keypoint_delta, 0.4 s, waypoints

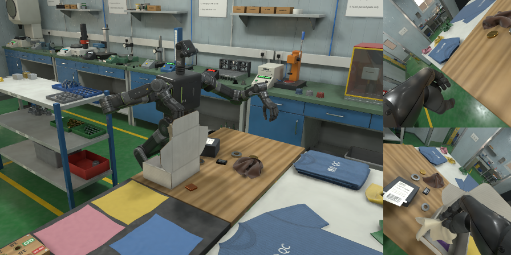R -71 597 1605, 1 100 0, 90 -1 -44, 0, tips 14 40 125, 27 48 125, 4 51 126, -13 47 122, -28 48 109. L 515 715 2000, 4 100 -8, -50 9 86, 30, tips 15 -24 124, 21 -69 125, 4 -69 125, -13 -70 122, -27 -72 109. Base. Camera 1659, 0 36 93, 100 -1 0

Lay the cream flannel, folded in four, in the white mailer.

R379518452500500503497500497t504528487i493487494m501493496l500500500 L500500500502500496497500504t500499500i500500500m500500500l500500500
